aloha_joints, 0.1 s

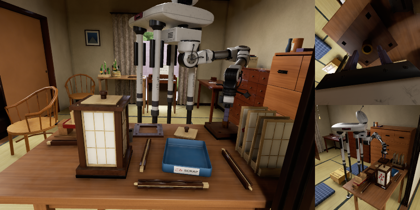R joints -74 98 107 140 98 73 77, 542 36 90, 0 0 -100, 60 -80 0, 54. Torso joints 683. Base. Camera 1080 -710 386, -83 49 -27, 50 86 3
[-1.288, 1.719, 1.871, 2.445, 1.708, 1.271, 1.344, 0.49, 0.683, 0.000, 0.000, 0.000]

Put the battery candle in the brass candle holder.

[-1.307, 1.793, 1.709, 2.449, 1.533, 1.317, 1.351, 0.49, 0.683, 0.000, 0.000, 0.000]
